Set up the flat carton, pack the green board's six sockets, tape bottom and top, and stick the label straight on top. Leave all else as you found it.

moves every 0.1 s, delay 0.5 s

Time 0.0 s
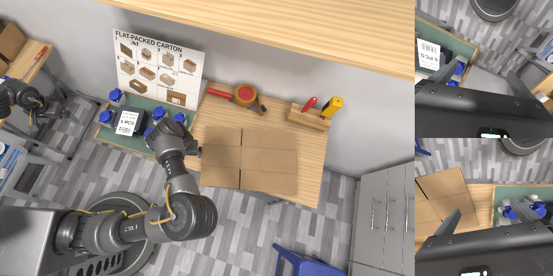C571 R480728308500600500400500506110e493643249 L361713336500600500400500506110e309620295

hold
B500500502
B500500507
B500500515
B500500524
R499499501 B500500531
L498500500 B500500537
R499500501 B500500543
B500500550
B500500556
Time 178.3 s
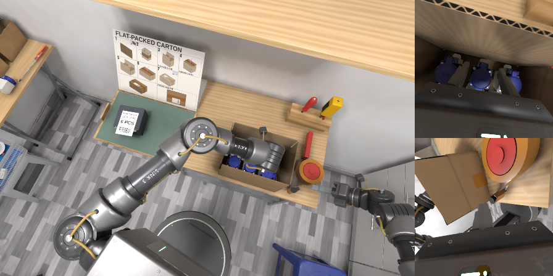C571 R608736278430564531558577473000e629658201 L558735321513589543596500471063e494650303

R495490507 L487469488499500501518e489466492
R492485510499498498500 L481471483498500501500e485465494
R490482512499497497500 L475467479497500501510e480462494
R489480513499497496500 L472465477496500501500e476462494
R488480513499498496500 L469465478495500502509e472461492
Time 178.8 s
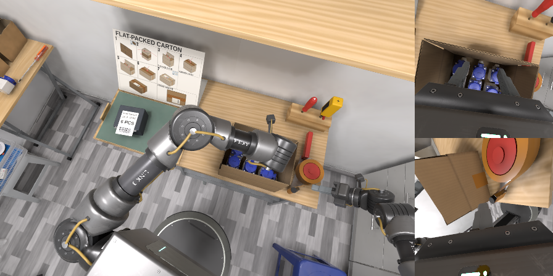C571 R607736279430564531559576474000e629657201 L557709320513589543596500470069e491626298

R489479513499498497500 L465471483493500503500e468466499
R490479513499497497500 L463481491492500503509e466478509
R490480514499497497500 L472503509492499503500
R489481515499497497500 L485525524492500503500
R490481514498497497500 L496539532493500502500
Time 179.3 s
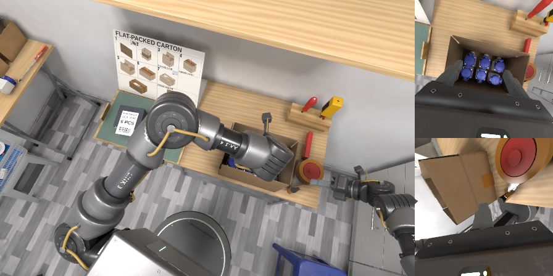C571 R603728284432568527563573475000e627650206 L546694311512591539595500470098e480607295

R491482513498497497500 L502539531495500501500
R492484510499498498500 L503533525497500501500
R493487507500498498500 L502524518
R496492503500499499500 L501513509500500500500
hold
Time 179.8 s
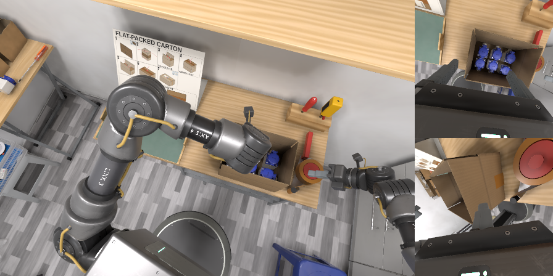C571 R597717291434572523568569477000e622642213 L533694313508596527595500470110e470608304

L501500500500500500500
hold
hold
hold
hold
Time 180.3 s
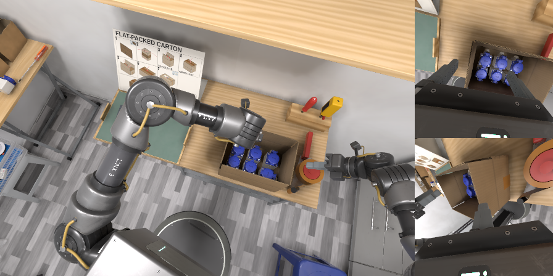C571 R594711295436575520571567478000e619638217 L533707323507597523596500471110e472617309

R499500501
hold
R500500501
hold
hold
hold
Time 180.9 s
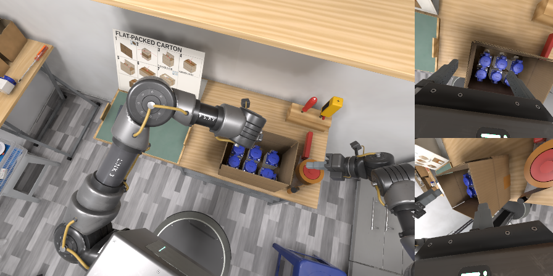C571 R594711295436574520571567478000e619638217 L534707323507597523596500470110e472617309

R492521502 L501522500
R484540505 L503541499
R476536508 L513538497e519524500
R473518510 L523519494e523513490
R473505508 L526508491
R475503505 L522505490
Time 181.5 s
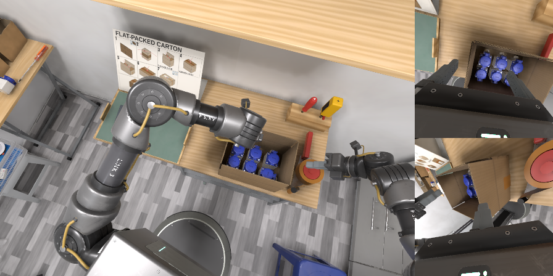C571 R594711295436574520571567478000e619640218 L534708323507597523596500471110e472619309

R474506506 L521508491
R475509508 L520510493
R479512508 L517510494
R482515507 L513509495
R486517504 L510510496
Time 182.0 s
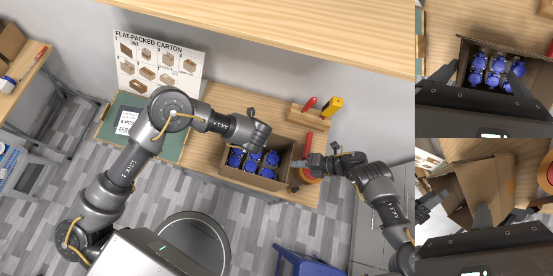C571 R582724299436575519571566478000e618646223 L542721321506597523596501471110e483627306

R490518503 L509513497
R492517502 L509515497
R495516501 L509517498
R497513501 L507517498e505520502
R498511501 L505517498
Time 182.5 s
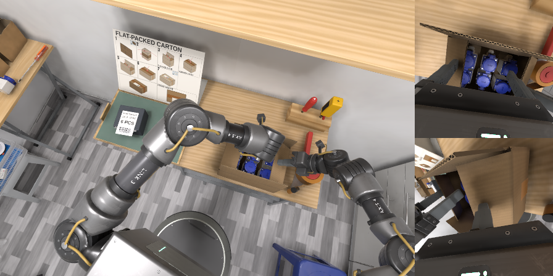C571 R572731302437575520571566478000e616651227 L551726318506597523596501470110e491633302

R498507500 L503515499
L502513500
R499502500 L501512500
R500498499 L501511500
R507481493
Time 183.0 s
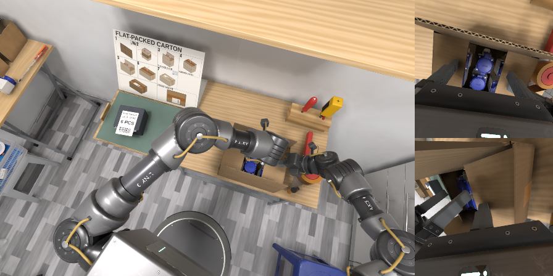C571 R570737303436574520571567478000e615656229 L555733316506597523596501471110e494641301

R515461487 L500504500
R520448484e512464474
R518449481e509464474
R509456478
R496466473
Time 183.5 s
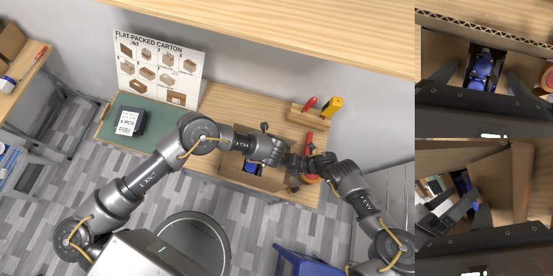C571 R570735302436575519571567478000e616655227 L555739316507597523596500471110e496644301

R482477466
R471487460
R469498462
R474509470e506503484
R487522490
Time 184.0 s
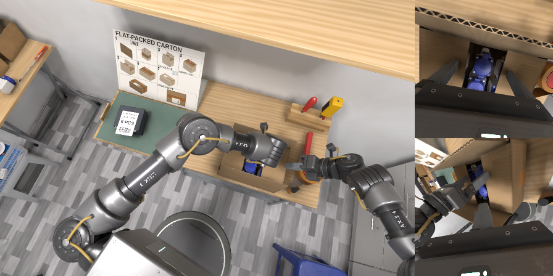C571 R577714293436574520571567478000e622639213 L555739316507597523596500471110e495645301

R499529508
R506523520
R508512524
R509509526
R509512526 L500502500
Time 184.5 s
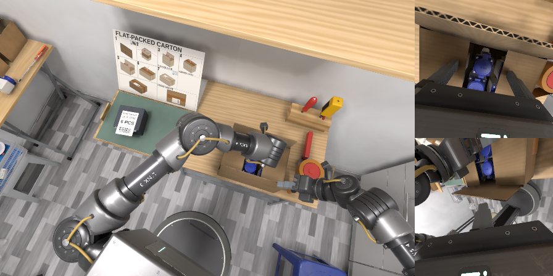C571 R564713276436575520571567478000e626639203 L555739316507597523596500471110e495645301

R508518526
R508522524
R506526519
R505528515
R503528510
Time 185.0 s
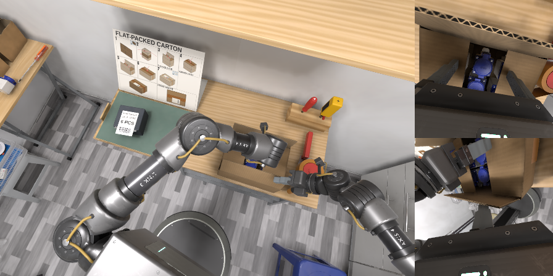C571 R567721286436574519571567478000e623644213 L555739316507597524596500471110e495645301

R501525505
R500517502
R500508501
hold
hold
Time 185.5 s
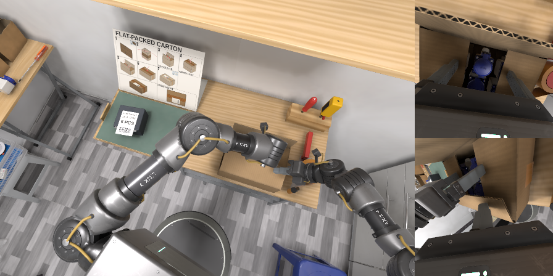C571 R570733295436574519571567478000e619652222 L555739316507597523596500471110e495645301

L501479499495501495469
L503456498490502490460
L504443500488502487460
L506445503487502486460
L514455512487502486460
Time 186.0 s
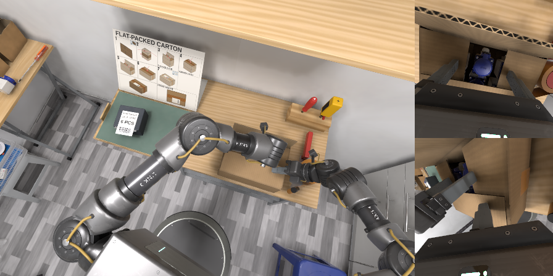C571 R570736295436574520571567478000e619654222 L555739316507597523596500471110e495645301

L524467522486502486460
L532480531486502486460
L535490537487502486460
L529508530491502489471
L518525518495501493500
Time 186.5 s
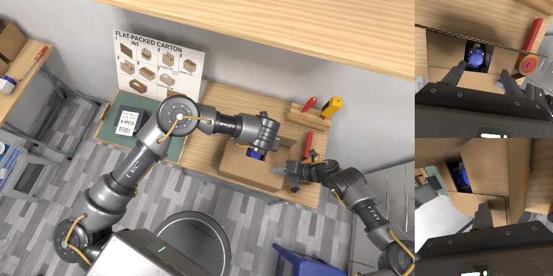C571 R570736295436574520571567478000e619654222 L558717316526596507592477470065e479633312

L506528499497500497500
L497521486
L493510480
L493506480
L493508479e488499508
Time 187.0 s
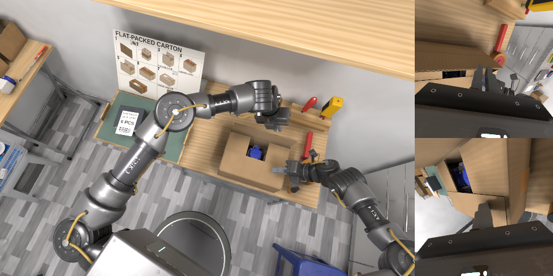C571 R570736295436574520571567478000e619654222 L572712331546588486584452474000e483644312

L492513475e488501508
L492518474
L492522476
L494526480
L495527485
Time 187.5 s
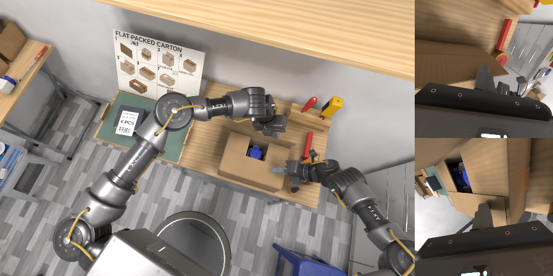C571 R570736295436574519571567478000e619654222 L571719324548587485583450475000e477647317

L497527491
L499525495
L500518498
R500499500 L500506500
R499486497 L501489503
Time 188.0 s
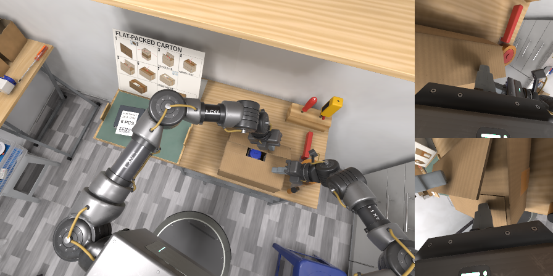C571 R570736295436574520571567478000e619654223 L568728314548586486583450475000e474652320

R497472493e504478489 L503475508
R494465484 L505467516501500500500
R495463477 L506465521
R508460476 L505461515
R521460480 L502460504
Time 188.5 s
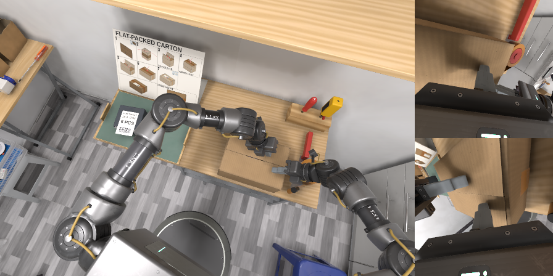C571 R570734295436574520571567478000e619653222 L567734312548587484583450475000e474655320

R517473488 L500473498
R507489495
L500500501
hold
hold
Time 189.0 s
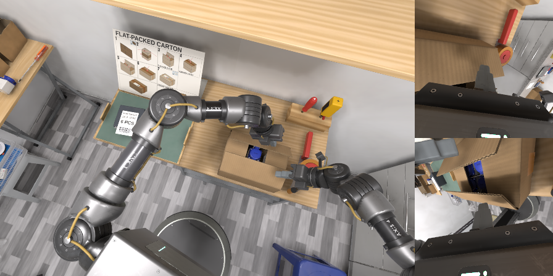C571 R572715286436575520571567478000e624640209 L569715318548587485583450475000e475644318

hold
hold
R500500499 L500500499
R500500499 L500500499
hold
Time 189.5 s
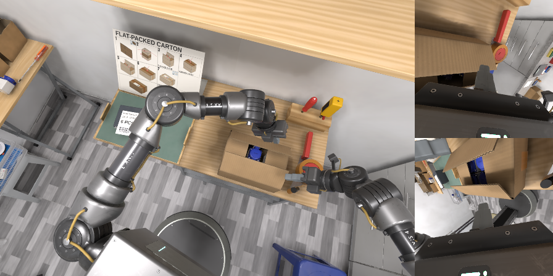C571 R574712285436574520571567478000e624639207 L569713319548587485583450475000e475642318

hold
hold
R505500501499504502510
R511501502498509504509
R516501502496513505500
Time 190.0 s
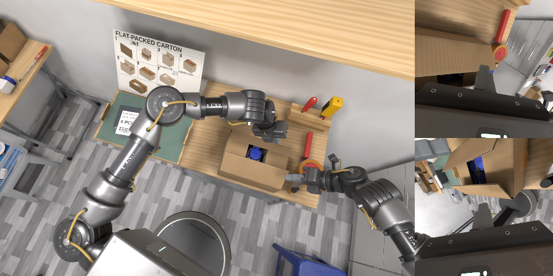C571 R574712284436574520571567478000e624639207 L569713318547587485583450474000e475642317

R519501502496516506503
R520502502496517507500
R520502503496518508509
R520502504495518508500
R519502505495518507513
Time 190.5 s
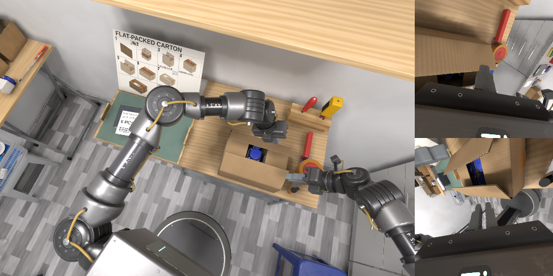C571 R578712285435572524565569468008e626641204 L569713318548587485583450475000e475642317

R518503505495518507500
R518502505496517507508e504508487
R518503505496517507500
R517503505495517507504
R516504506495518508500
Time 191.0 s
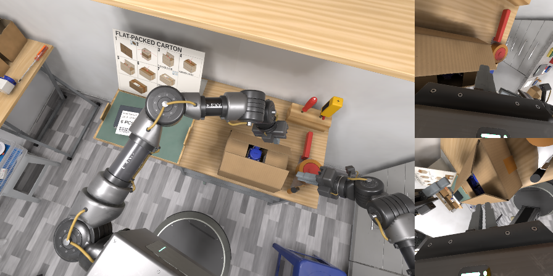C571 R588713286436567537545572447010e630649196 L569713318548587485583450474000e475642317

R516503507496518507504
R516504507496518507500
R514503507495517507504
R514504507495517507500
R514504508496518507505
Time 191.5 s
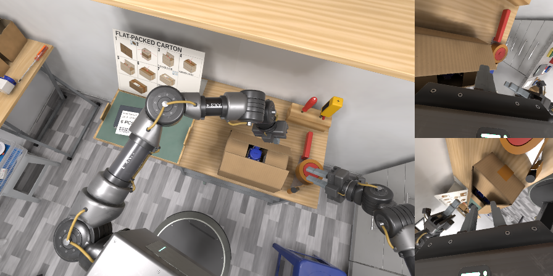C571 R597715290442563552513570430029e631653190 L569713318548587485583450474000e475642317

R513505508496518507500
R512505508495517507504
R512505508495517507500
R512505509496518507504e500502501 Le500500500
R511505509496518507500
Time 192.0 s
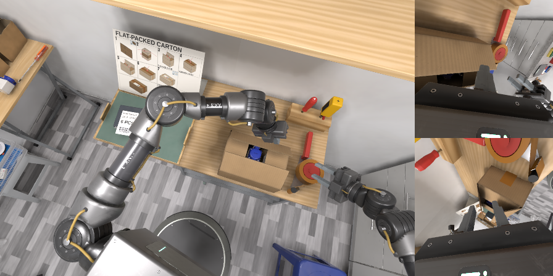C571 R605717293452561563484565425042e632658187 L569713318548587485583450474000e475642317

R510505509495517507504
R509506509495517507500
R509506509495518507500
R508507509495518507500
R508506510496517507500
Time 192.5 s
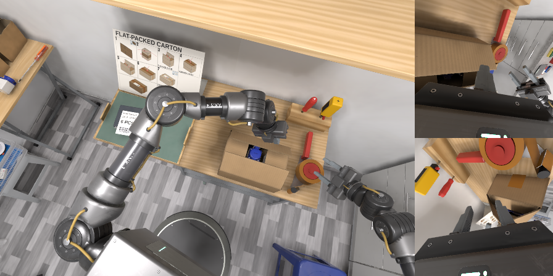C571 R611720297465561571453554430050e632660187 L569713318548587485583450474000e475642317

R507507511496517507500
R506507511495518507500
R506507511495518507500
R505507511495518507500
R505508511495518507500
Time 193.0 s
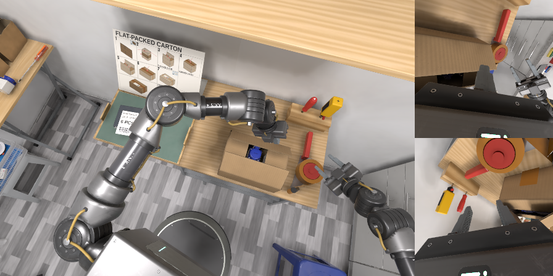C571 R616723303481564574425540447054e632663190 L569713318548587485583450474000e475642317

R503507512495517507500e495498519
R503508512495517507500e494498521
R502508512495518507500e493500522
R501508512495518507500e492502523
R500508513496518507500e491501524
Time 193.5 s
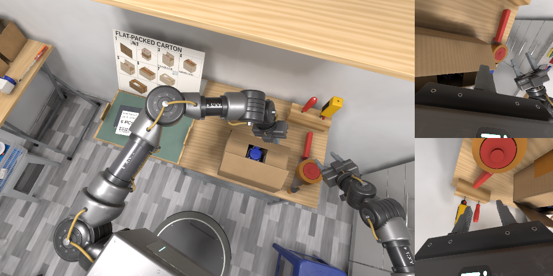C571 R619727309496569572408525471054e630664198 L569713318548587485583450474000e475642317

R500509513495517507500
R500508513495517507500
R499508514495518507500
R497509514495517506500
R495510516497512504500
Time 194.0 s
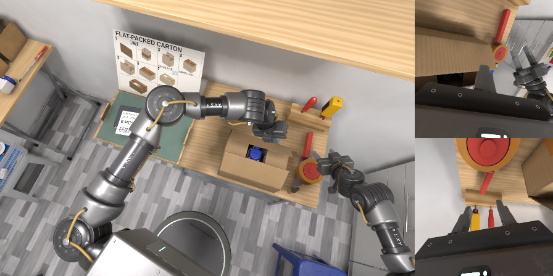C571 R620732315508575565401511500054e626664210 L569713318547587485583450474000e475642317

R494510517499506502500
R497506512499502501500
R499502505
hold
hold
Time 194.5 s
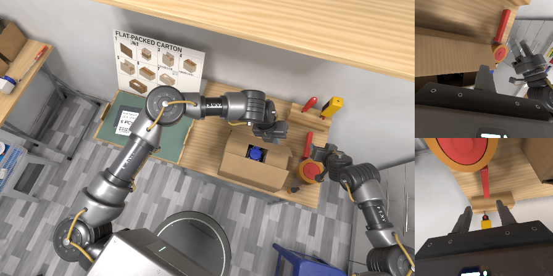C571 R619736322516582556404501528054e618666224 L569713318548587485583450474000e475642317

R499519500
R499539501
R500549501e493527504
R501545502501501500500e492524505
R500533501
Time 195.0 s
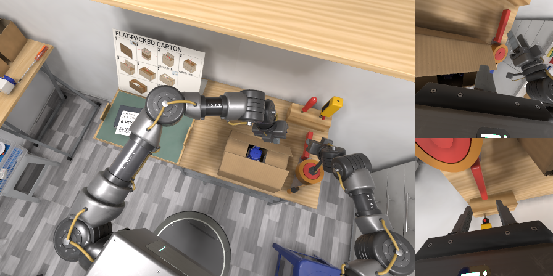C571 R618738325517582554404500529054e615667228 L569713318548587485583450474000e475642317

R499520499
R500512499
R499511500
R500508500
R500503500
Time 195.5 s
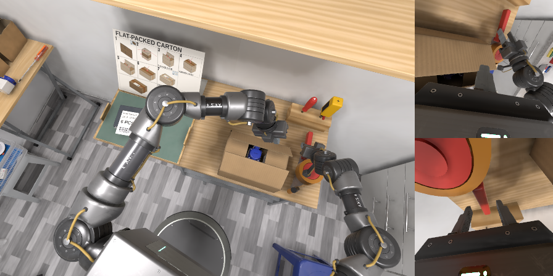C571 R618759326517582554405500530054e612679230 L569713318547587485583450475000e475642317

hold
R499499500500500500460
R500499500500500500460
R500500500500500500460
R500500500500500500465
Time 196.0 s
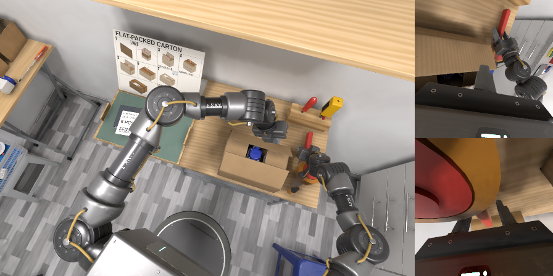C571 R618763326517582555405500530054e611682230 L569713318547587485583450475000e475642317

hold
hold
hold
hold
hold
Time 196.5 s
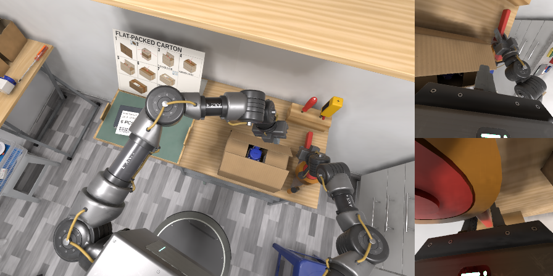C571 R618763326517582555405500530022e611682230 L569713318548587485583450474000e475642317

R500490500
R500479500
R500463500
R499454499e507471499
R499448500e506466500
R499450498 L498498500500499500511
R497459493502500499500 L496493500498496500500
R493466486506500498500 L493486499497492501522
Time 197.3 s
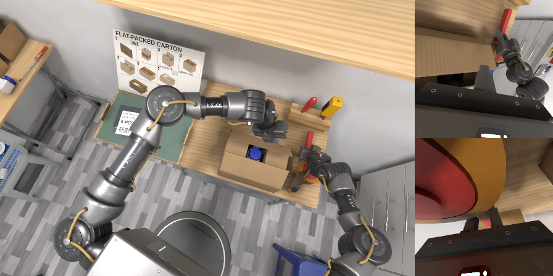C571 R618758326517582555405499530022e613678229 L570713318547587485583450475000e475642317

R489465478511500496500 L489482497496488502500e488487504
R486458473514500495500 L487480496494485502511
R485455471516500495500 L485482497493483502500
R484455472517500495500e517492459 L485486498493483502511
R486458474517500495500 L486490499493484502500
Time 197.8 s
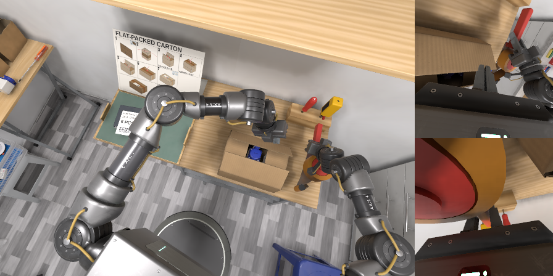C571 R617734324518579559405500530022e619666223 L568710318548587486584450481022e473641318

R487462476517500495500 L486494498492484502511
R489465479517500495500 L487497497492484503500
R490467480517500495500 L487499497492484503511
R490469482518500495500 L488501498491485503500
R490472483518500495500 L487503498491485503511
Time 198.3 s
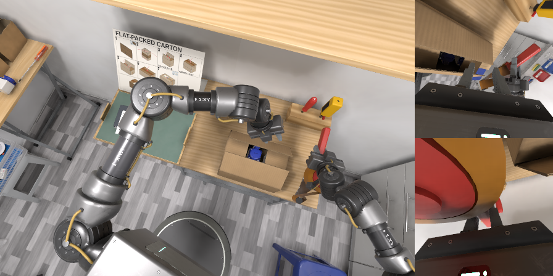C571 R610712309525556579405499531022e629663202 L561702317549587490587453511044e465637321

R492474485518500495500 L487504498491485503500
R495476486518500494500 L488505497492484503508
R498479487518501494500 L488506498491484503500
R499483489519502495500 L488507498491485503500
R500486492519502495500 L488508498491485503500
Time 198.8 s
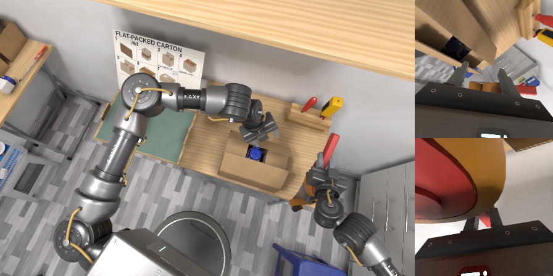C571 R604696299529527592405497530022e632672185 L555702316547588490582461542078e460639324

R501488494519502494500 L488508498491485503500e492506504
R501491496519501494500 L488509497491485503500
R501494497519501495500 L489508497491485503500
R502497498518501495500 L490508498491485503500
R503500500518501495500 L490509498492484503500
